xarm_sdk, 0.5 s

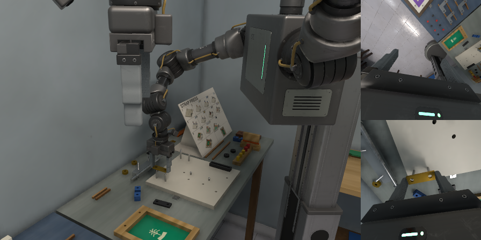R 432 -210 82, 0 0 -100, -85 52 0, 70. L 428 477 587, 0 0 -100, 0 -100 0, 110. Base. Camera 381 856 703, -3 -93 -36, -100 2 2
right.set_servo_cartesian([431.6, -210.2, 81.8, 179.9, 0.2, -121.4])
right.set_gripper_position(538)
left.set_servo_cartesian([427.6, 477.2, 586.6, 180.0, 0.0, 0.0])
left.set_gripper_position(850)
base.move(0.0, 0.0, 0.0)

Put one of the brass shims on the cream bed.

right.set_servo_cartesian([430.7, -210.3, 71.7, 179.9, 0.1, -121.5])
right.set_gripper_position(460)
left.set_servo_cartesian([427.5, 477.1, 586.6, 180.0, 0.0, 0.0])
base.move(0.1, 0.0, 0.0)
